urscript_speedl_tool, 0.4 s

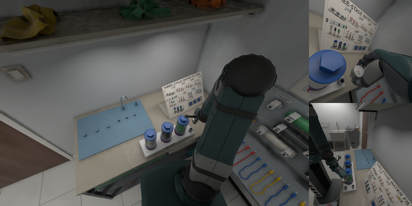R 284 707 462, 0 100 0, 36 0 93, 35, tips 15 21 124, 24 71 125, 6 71 125. Base. Head -10 49. Camera 893, 0 75 66, 100 0 0

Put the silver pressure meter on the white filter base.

speedl(in_tool([0.000, -0.001, 0.023, 0.00, 0.00, 0.00]), a=5)
rq_move(202)
set_thumb([0.000, 0.000, 0.000])
set_index([0.000, 0.000, 0.000])
set_middle([0.000, 0.000, 0.000])
set_base([0.000, 0.000, 0.000])
set_head([0.00, 0.00])
